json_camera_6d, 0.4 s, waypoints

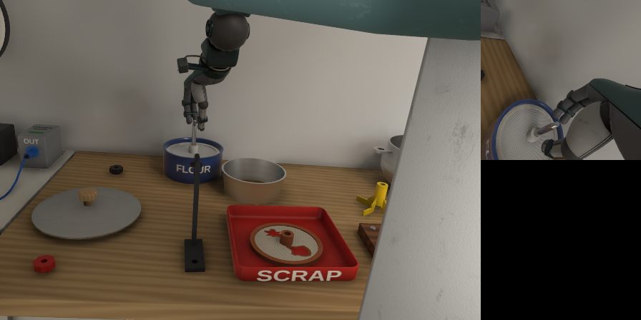R -98 -87 891, -5 92 39, -45 -37 81, 35, tips 15 22 124, 24 72 126, 7 72 125. Camera 384, 9 -93 -37
{"arm": {"position": [-0.098, -0.087, 0.891], "rotation": [-0.892, 0.138, -0.432, -0.450, -0.373, 0.811], "gripper": 0.035, "thumb": [0.015, 0.022, 0.124], "index": [0.024, 0.072, 0.126], "middle": [0.007, 0.072, 0.125]}}

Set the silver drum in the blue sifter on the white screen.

{"arm": {"position": [-0.074, -0.120, 0.847], "rotation": [-0.640, 0.442, -0.628, -0.737, -0.125, 0.664], "gripper": 0.033, "thumb": [0.015, 0.023, 0.124], "index": [0.024, 0.071, 0.126], "middle": [0.007, 0.071, 0.125]}}
